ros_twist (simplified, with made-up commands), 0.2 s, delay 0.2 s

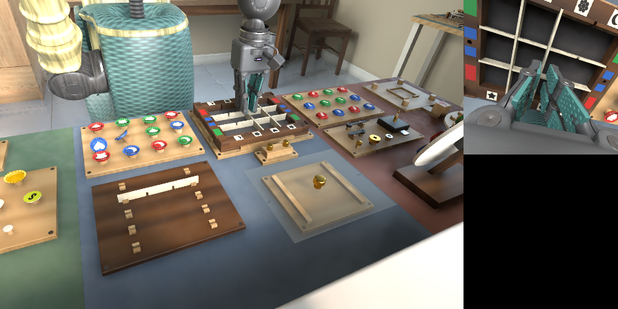R 485 166 45, 0 -1 -100, 1 -100 1, 12. Camera 1049 -156 381, -70 37 -61, 41 91 7

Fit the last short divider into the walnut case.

twist: {linear: {x: 0.113, y: -0.173, z: 0.013}, angular: {x: 0.00, y: -0.01, z: 1.00}}
gripper: {position: 0.012}
